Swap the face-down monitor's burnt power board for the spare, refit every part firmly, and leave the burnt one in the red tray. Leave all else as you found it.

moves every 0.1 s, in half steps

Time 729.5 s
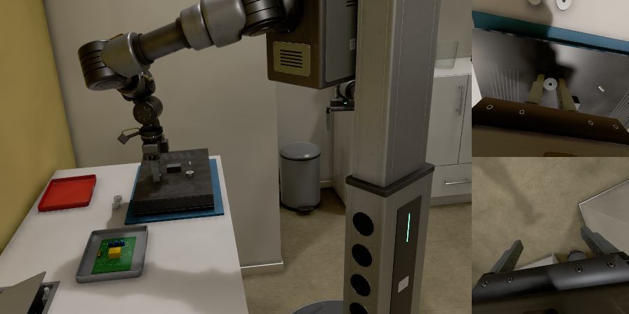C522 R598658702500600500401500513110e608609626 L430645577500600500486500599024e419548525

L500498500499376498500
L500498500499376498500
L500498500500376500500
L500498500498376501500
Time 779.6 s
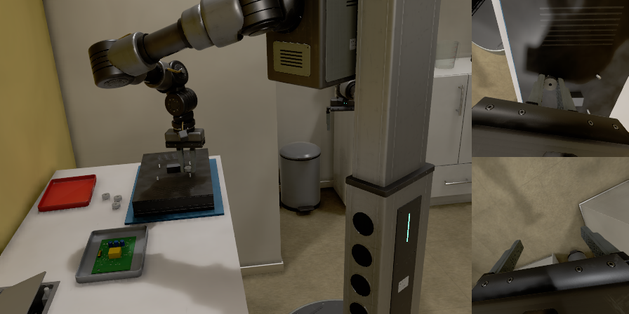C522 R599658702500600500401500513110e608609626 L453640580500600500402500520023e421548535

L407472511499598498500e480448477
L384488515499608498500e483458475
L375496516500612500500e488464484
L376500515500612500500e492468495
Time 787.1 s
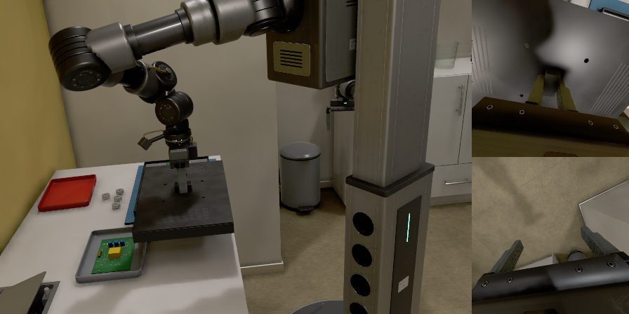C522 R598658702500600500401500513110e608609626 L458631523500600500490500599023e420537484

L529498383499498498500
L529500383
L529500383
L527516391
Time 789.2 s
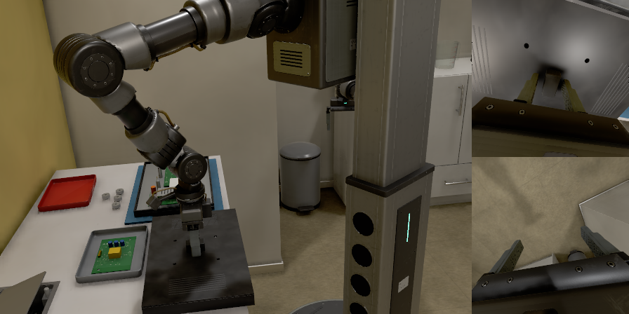C522 R599658702500600500401500513110e608609626 L466653489500600500489500599044e432535459

L500464500
L494442513
L485428534
L473436560
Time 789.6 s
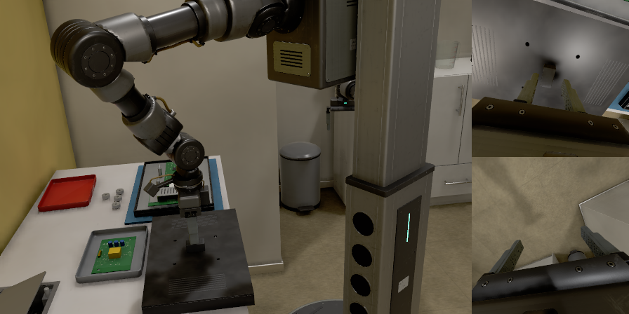C522 R599658702500600500401500513110e608609626 L465644491500600500489500599044e433529455

L460460582
L451484598
L449498607
L448500609
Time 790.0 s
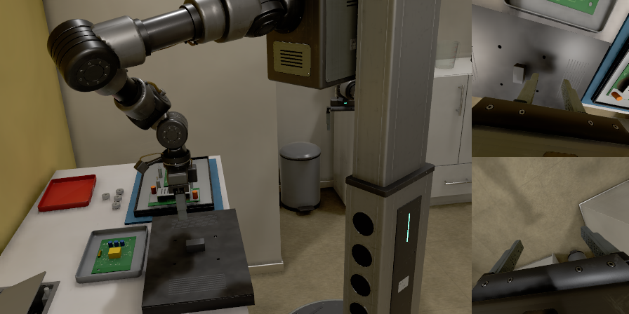C522 R598658702500600500401500513110e608609626 L457638508501600500489500599044e428533464

L449500607e456528598
L451500606
L451500606
L451500606
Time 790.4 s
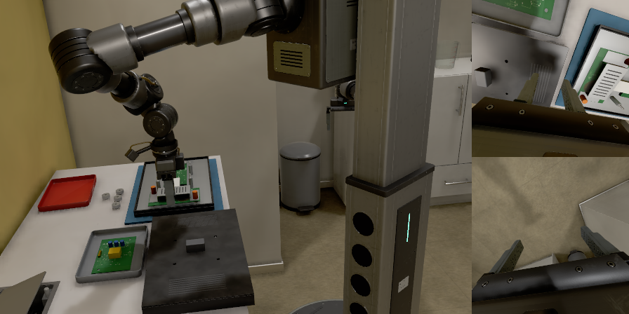C522 R599658702500600500401500513110e608609626 L447638529500600500489500599044e420538482

L451500606
L451500606
L452500607e487506591
L452498600e491502587
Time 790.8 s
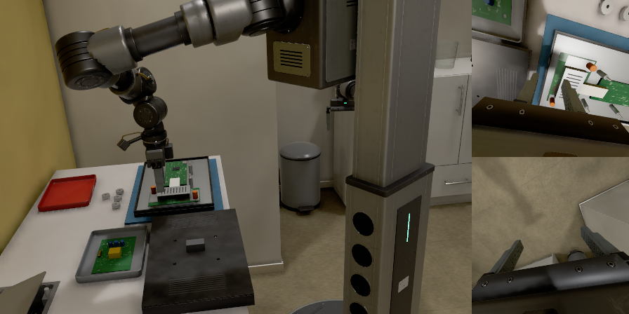C522 R599658702500600500401500513110e608609626 L437639549501600500489500599044e417540500

L455498594501502502500e494498580
L462498578
L471500561
L482500541
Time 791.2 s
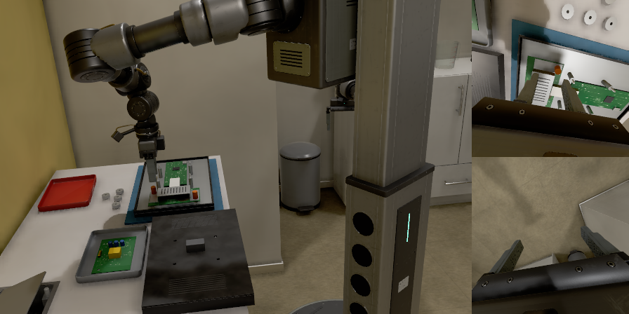C522 R599658702500600500401500513110e608609626 L430638565500600500490500599044e416540513

L491500519
hold
hold
hold
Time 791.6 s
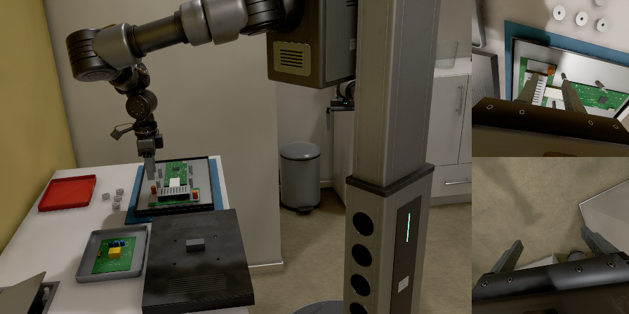C522 R599658702500600500401500513110e608609626 L428638567500600500490500599044e416540515

L500522500500500500488
L500544500
L499558498
L498554501
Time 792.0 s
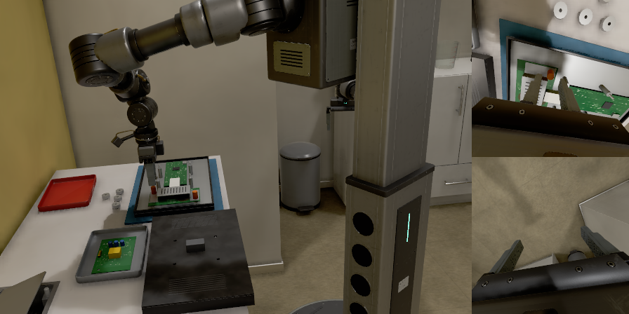C522 R599658702500600500401500513110e608609626 L428645567500600500490500599032e417544517

L500546500
L500534500
L500518500
hold
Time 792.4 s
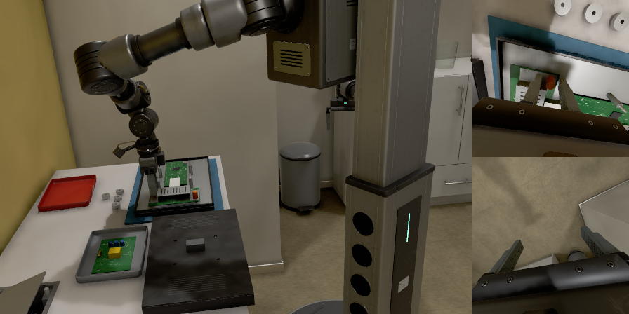C522 R599658702500600500401500513110e608609626 L428652567500600500490500599032e418548518

hold
hold
L500498500500500500468
hold
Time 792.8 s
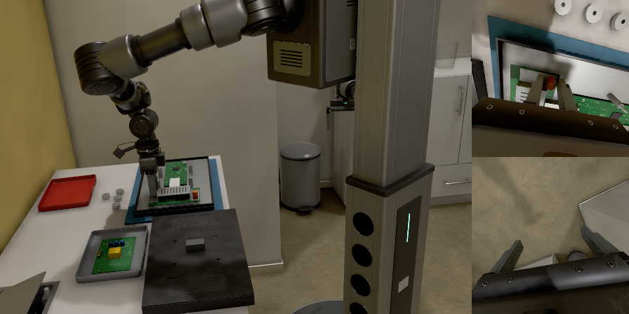C522 R599658702500600500401500513110e608609626 L428652567500600500490500599020e418548518

hold
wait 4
L500496500
L500492500
L500488500
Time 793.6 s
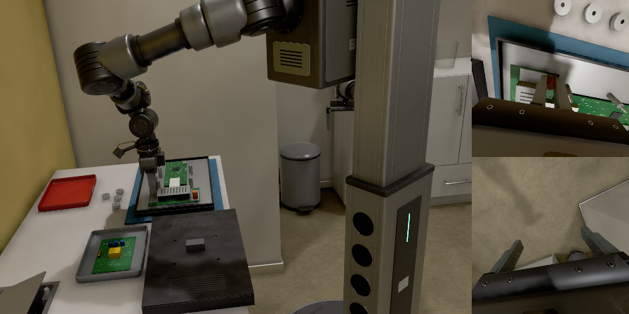C522 R598658702500600500401500513110e608609626 L428651567500600500490500599014e418548518

L500486500
L502488499
L500488500
L500486500
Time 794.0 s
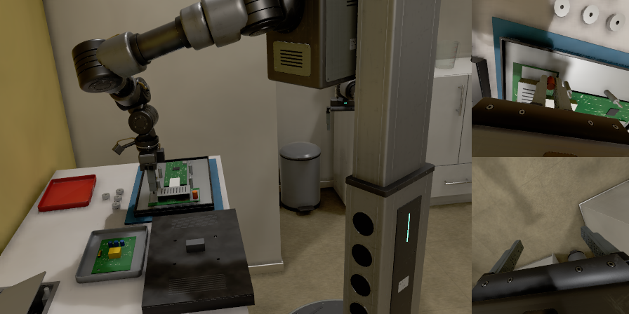C522 R599658702500600500401500513110e608609626 L428649567500600500490500599014e418547517

L500490500
hold
L500498500
hold
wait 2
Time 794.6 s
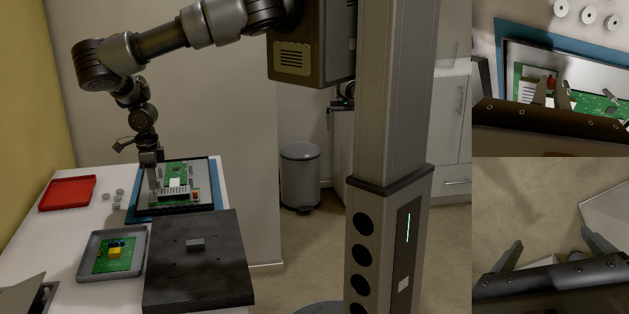C522 R598658702500600500401500513110e608609626 L428648567500600500490500599014e417546517

L500496500
L495478499
L486458499
L456450500
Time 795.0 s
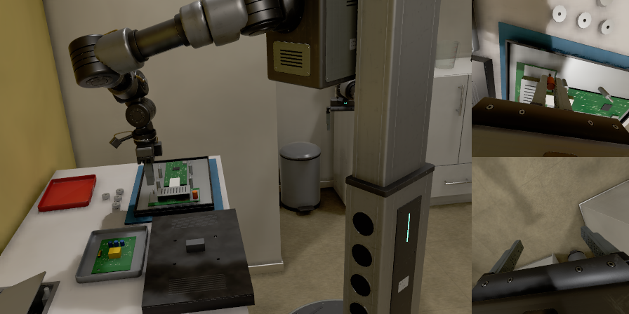C522 R599658702500600500401500513110e608609626 L426643567500600500490500599014e417544516

L427456501
L401474501e493470500
L389490500
L385502503
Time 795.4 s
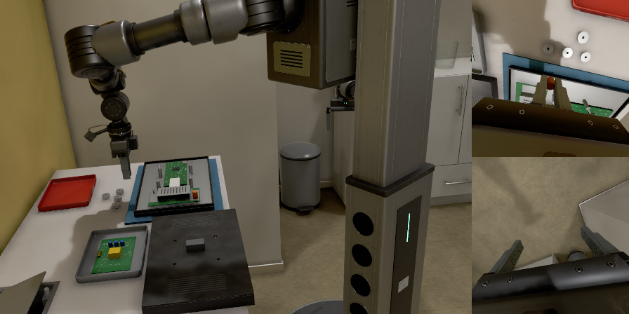C522 R598658702500600500401500513110e608609626 L407638567501600500490500599014e415538515

L390512502
L405536500
L428564500
L456582500
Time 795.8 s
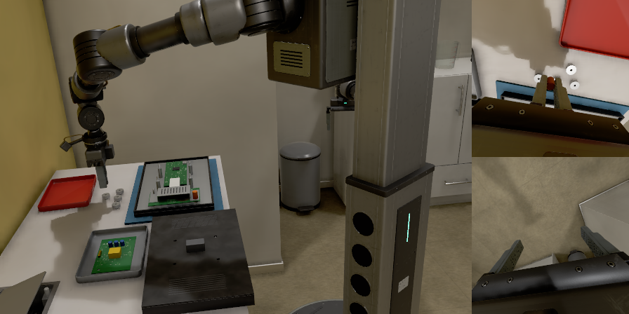C522 R599658702500600500401500513110e608609626 L390646567501600500490500599014e417542523

L479582501
L496566500
L502548499
L503532498
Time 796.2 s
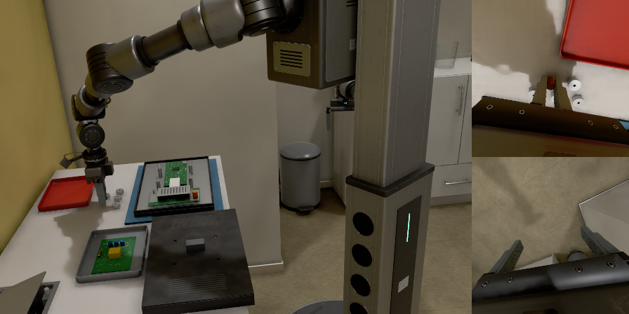C522 R599658702500600500401500513110e608609626 L389658567500600500490500599014e421551530

L503522501
L502512499
L501504502
hold
hold
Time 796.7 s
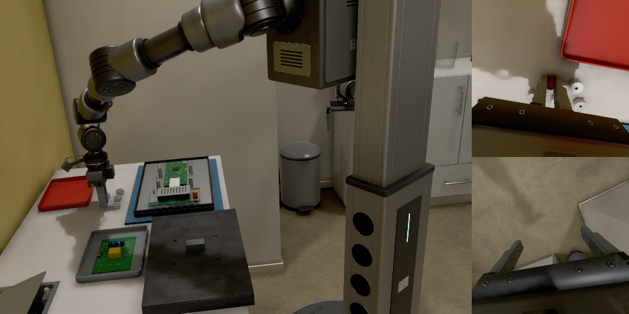C522 R599658702500600500401500513110e608609626 L389660567500600500490500599014e422553531

L500502500500500500518
hold
hold
hold
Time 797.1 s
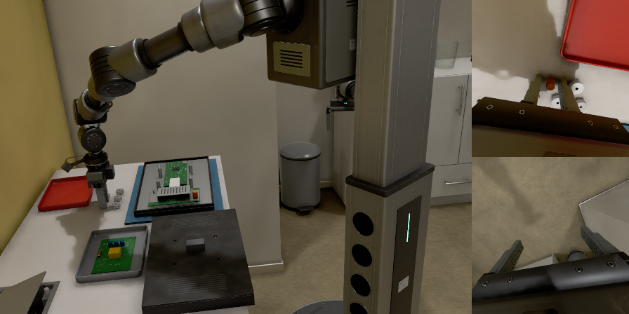C522 R598658702500600500401500513110e608609626 L389661567500600500490500599032e422553531

L500486500
L500462500
L503432501
L510408497
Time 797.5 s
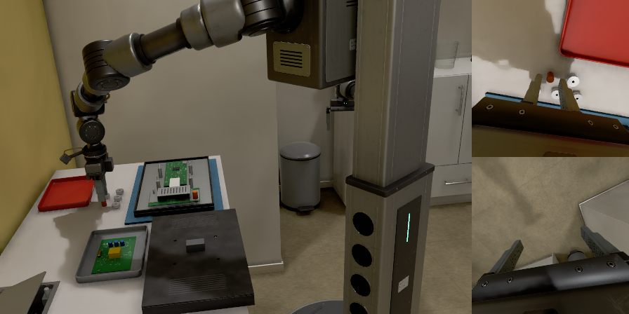C522 R598658702500600500401500513110e608609626 L389652568500600500490500599032e419549528

L532406495e475432443
L565422487
L597452483
L612478481
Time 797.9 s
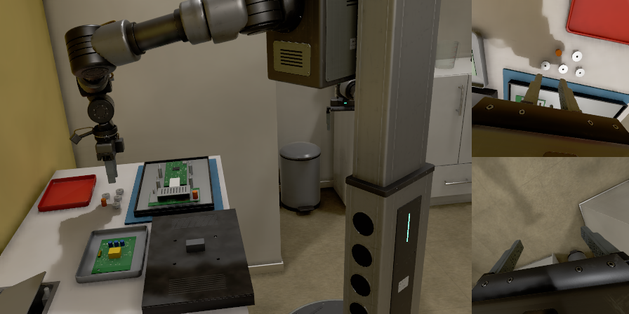C522 R599658702500600500401500513110e608609626 L403639565499600500490500599032e416538516

L618494479
L620500478
L620502478
L619502481e501510495
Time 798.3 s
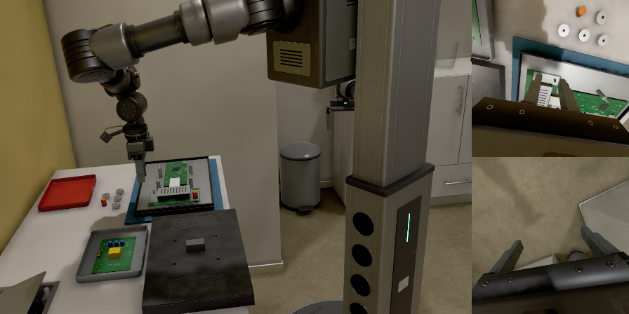C522 R598658702500600500401500513110e608609626 L425638561499600500490500599032e416539509

L620502478e501510506
L619500481
L614500481
L608500483
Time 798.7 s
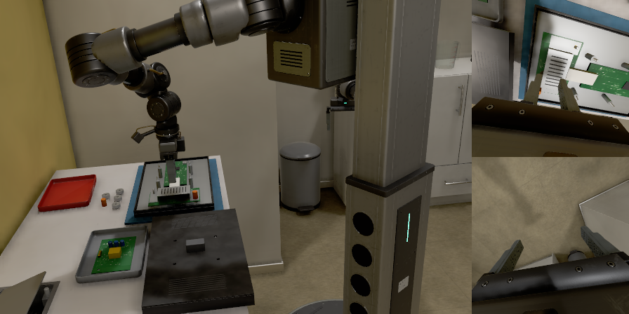C522 R599658702500600500401500513110e608609626 L448638558499600500490500599032e416542512

L592500483
L572500488
L546500491
L523500496
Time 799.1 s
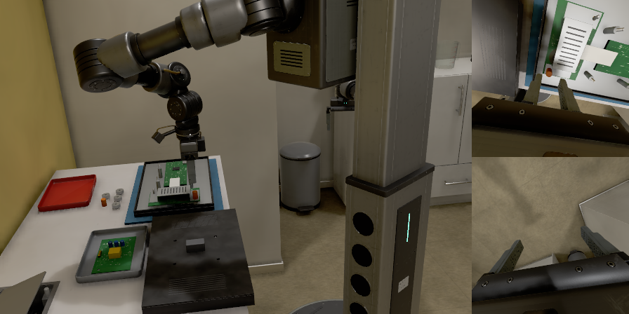C522 R599658702500600500401500513110e608609626 L460638556500600500490500599032e418547518

hold
hold
hold
L500522500
L502544499
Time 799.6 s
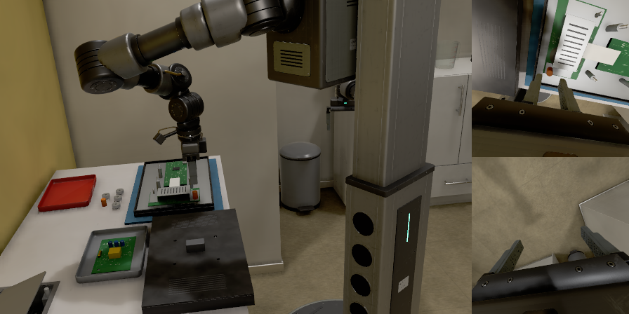C522 R599658702500600500401500513110e608609626 L461641556500600500490500599032e418548519

L501558497
L500556500
L500546500
L502534499
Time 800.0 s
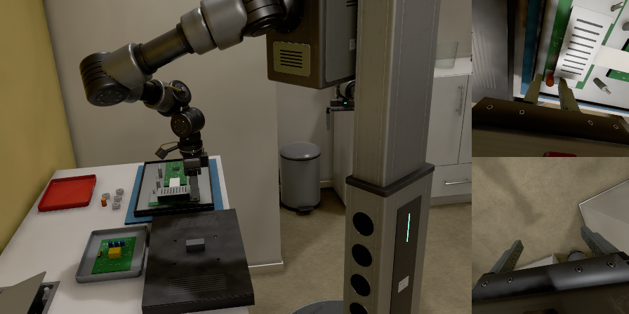C522 R598658702500600500401500513110e608609626 L461651556500600500490500599032e420554518

hold
L500506500
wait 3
L500500500500500500468
hold
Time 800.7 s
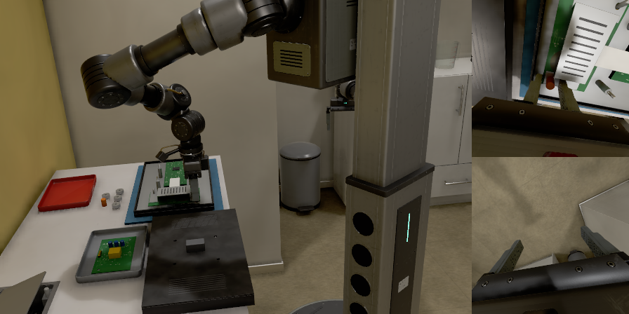C522 R599658702500600500401500513110e608609626 L461652556500600500490500599032e421556517

hold
hold
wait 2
L501498502
L501494502
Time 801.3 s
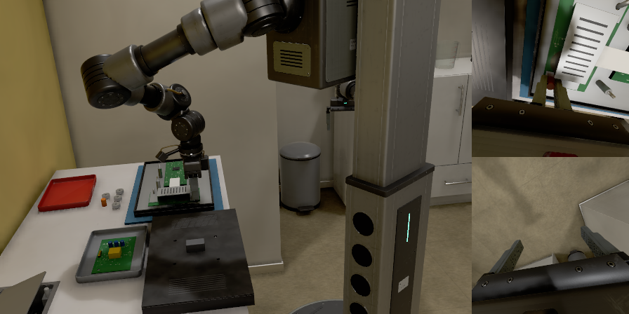C522 R598658702500600500401500513110e608609626 L461652555500600500490500599014e421556517

L501492502
L501488502
L500488500
L500488500
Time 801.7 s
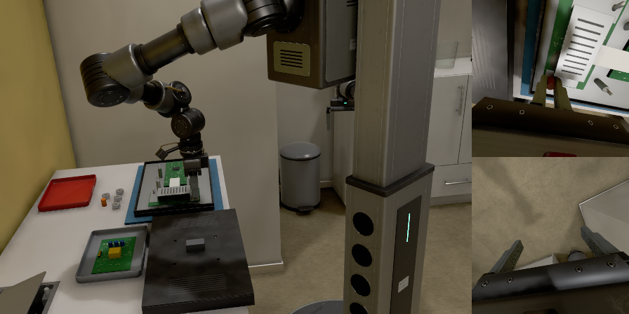C522 R599658702500600500401500513110e608609626 L461650556500600500490500599014e421555517

L500486500
L500488500
L500490500
L500494500
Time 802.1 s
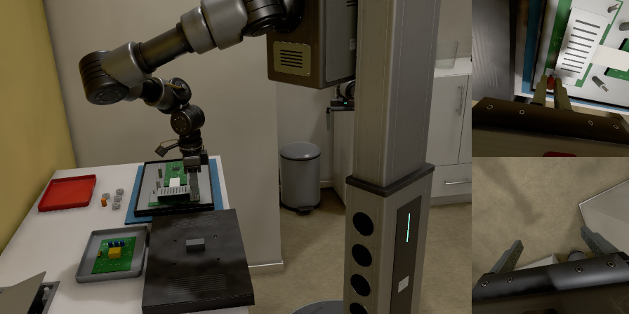C522 R599658702500600500401500513110e608609626 L461648556500600500490500599014e420554517

hold
hold
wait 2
L500496500
L496478500
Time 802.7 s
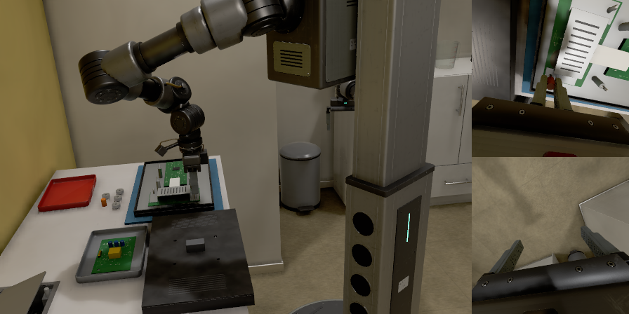C522 R599658702500600500401500513110e608609626 L461647556500600500490500599014e420553517

L486458499e486464496
L454450501
L425458502
L400474503
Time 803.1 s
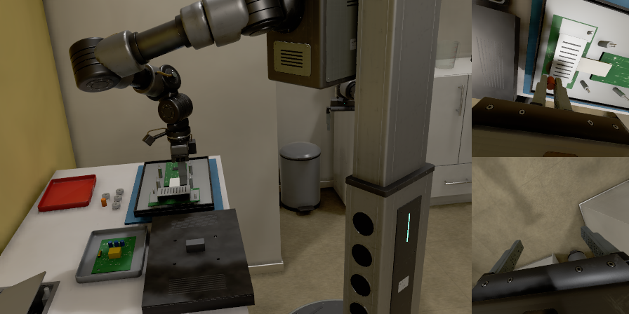C522 R599658702500600500401500513110e608609626 L451639556500600500490500599014e417545514

L388490503
L384498501
L384500504
L384498504
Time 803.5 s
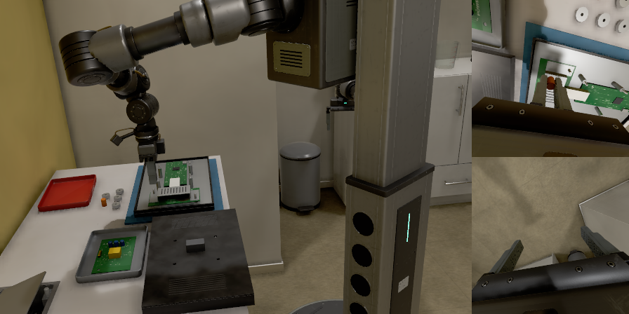C522 R598658702500600500401500513110e608609626 L429638556500600500490500599014e416540505

L384500504
L384500504
L386500504e496486514
L384502504
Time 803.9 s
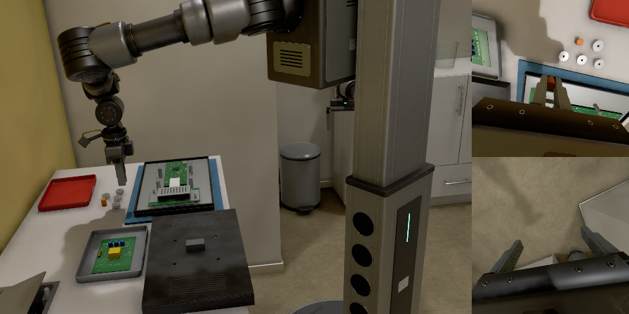C522 R598658702500600500401500513110e608609626 L406639557501600500490500599014e416538505

L388510503
L404536503
L425564502
L455582499
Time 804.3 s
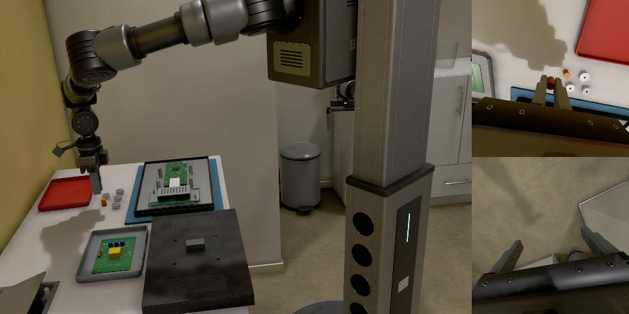C522 R599658702500600500401500513110e608609626 L389647557501600500490500599014e416541514

L481580500
L497566499
L503550501
L502532499
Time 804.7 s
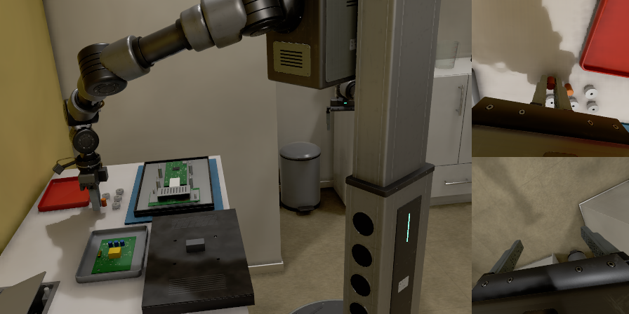C522 R599658702500600500401500513110e608609626 L387658557500600500490500599014e419550521

L503522501
L500510500
hold
hold
L502502499500500500518
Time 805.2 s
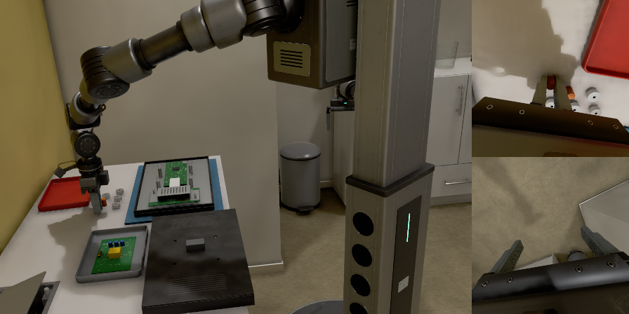C522 R599658702500600500401500513110e608609626 L387660557500600500490500599014e420552522

hold
hold
hold
hold
hold
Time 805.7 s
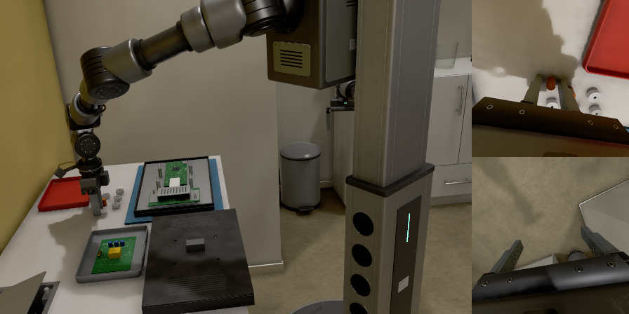C522 R598658702500600500401500513110e608609626 L388661557500600500490500599032e420552522

L500496500
L500482500
L498468501
L500456500
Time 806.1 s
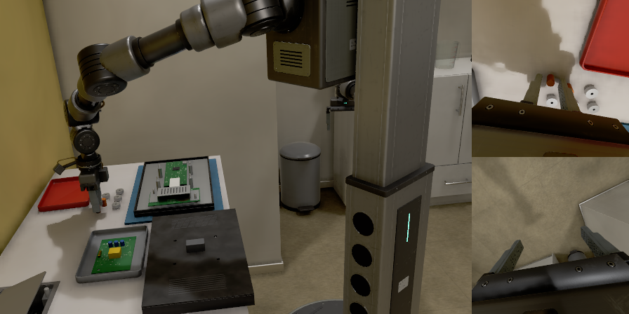C522 R598658702500600500401500513110e608609626 L387657557500600500490500599032e419550520

L500456500
L502468499
hold
hold
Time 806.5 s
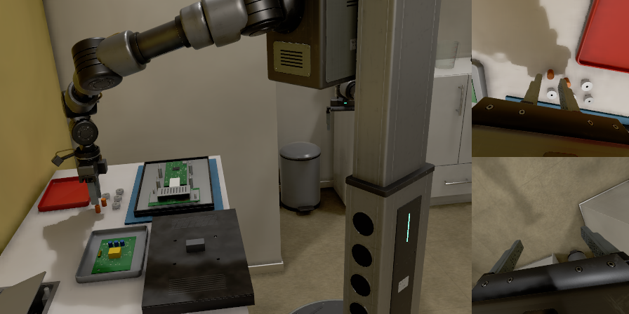C522 R599658702500600500401500513110e608609626 L388651557500600500490500599032e417546517

hold
L503478501500474500540
L510452501500450500540
L534432503500434500540e488464460
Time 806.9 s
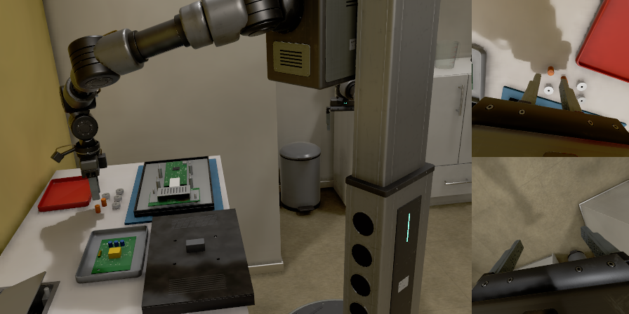C522 R598658702500600500401500513110e608609626 L389646557500600500470500595043e417544515

L565434504500434500540
L592454506500432500540
L609478508499432498540
L618496507499434498531
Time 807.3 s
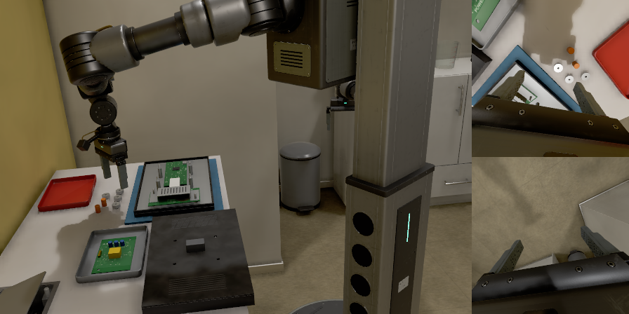C522 R599658702500600500401500513110e608609626 L407638559500600500431500572101e416540507

L619500509501434497500
L619502509502434499500
L619500509499432498500
L613500507499434498500
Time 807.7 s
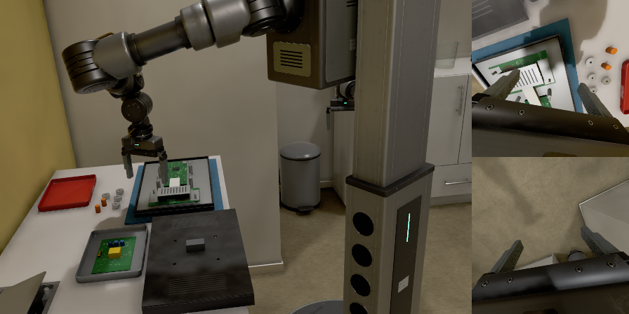C522 R599658702500600500401500513110e608609626 L429638560500600500406500535110e417545506

L602500507499434498500e502512531
L580500506500434500500e500500535
L560500504499436498500e499500531
L535500500499456498500e500504516
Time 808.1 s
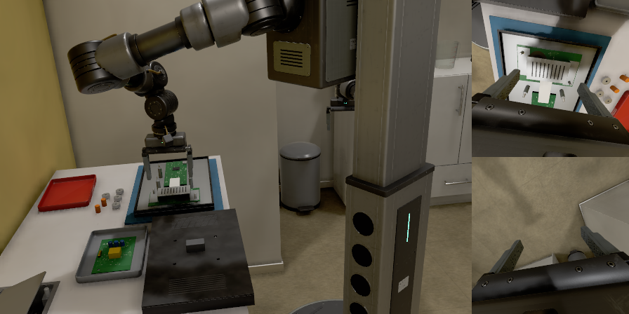C522 R599658702500600500401500513110e608609626 L444638562500600500400500494110e418546512

hold
hold
hold
L498522501
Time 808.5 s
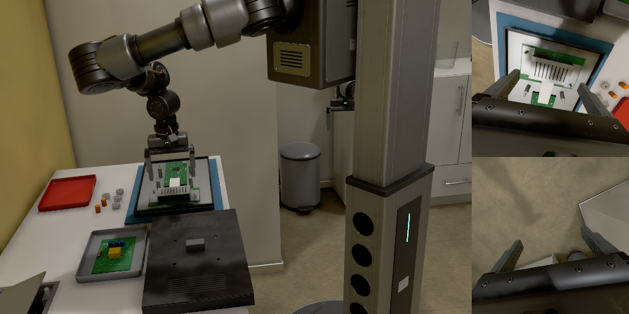C522 R598658702500600500401500513110e608609626 L445638561500600500401500490110e418547513

L498546501
L500560500500500500500
L498556501
L500546500
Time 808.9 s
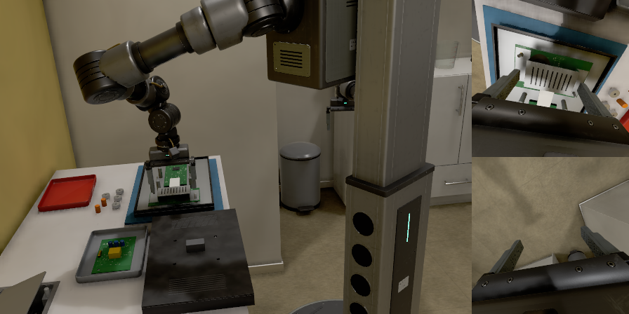C522 R598658702500600500401500513110e608609626 L444649562501600499401500490110e419552513

L500534500
L500518500
hold
hold
hold
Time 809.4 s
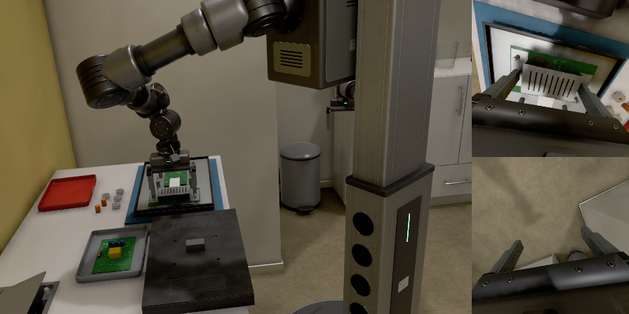C522 R599658702500600500401500513110e608609626 L444652562500600500401500490110e420555513

L500500500500500500481
hold
hold
hold
